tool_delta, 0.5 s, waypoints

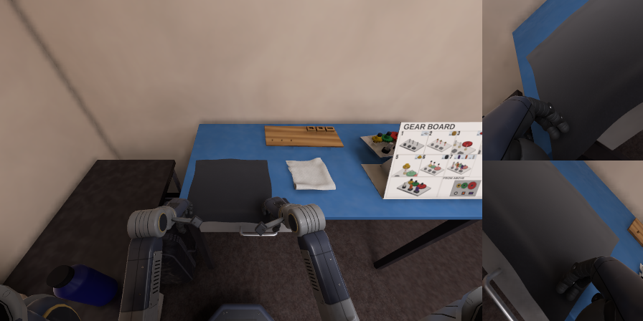R 105 622 306, 0 100 -1, -31 1 95, 53, tips 15 13 124, 24 81 125, 6 81 125, -10 40 66, -21 39 60. L -197 622 305, 0 100 -1, -4 -1 -100, 54, tips 15 -12 124, 24 -81 125, 6 -82 125, -10 -41 66, -22 -40 59. Base. Head 0 46. Camera 1478, 0 72 70, 100 0 0

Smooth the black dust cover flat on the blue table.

R501496495495500500499t500500500i500500500m500499500r500500499l500500500 L500504495505500497499t500500500i500499500m500501500r500500500l500500500
